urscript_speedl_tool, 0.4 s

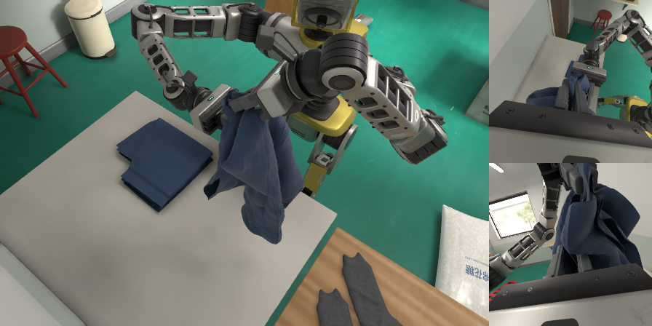R 26 564 485, 78 -19 -59, -60 0 -80, 21. L 2 467 452, -67 68 30, 50 11 86, 9. Base. Camera 1052, 2 82 57, 100 -2 0

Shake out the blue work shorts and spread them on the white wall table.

speedl(in_tool([-0.001, 0.000, 0.002, 0.00, 0.00, 0.01]), a=5) # right
rq_move(220) # right
speedl(in_tool([0.000, 0.000, 0.000, 0.00, 0.00, 0.00]), a=5) # left
rq_move(243) # left
set_base([0.000, 0.000, 0.000])
